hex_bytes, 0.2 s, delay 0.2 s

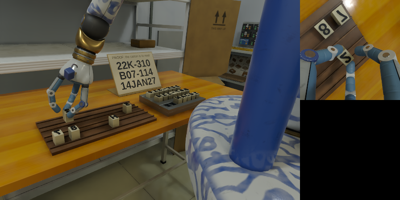R -232 243 510, -34 91 -23, -86 -20 46, 27, tips 0 -23 146, 16 9 144, -19 13 146. Base. Camera 315, 2 37 93, 100 -5 0

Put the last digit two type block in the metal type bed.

65A6D2704800800800EFB8008008008008008007E87FA803800800800
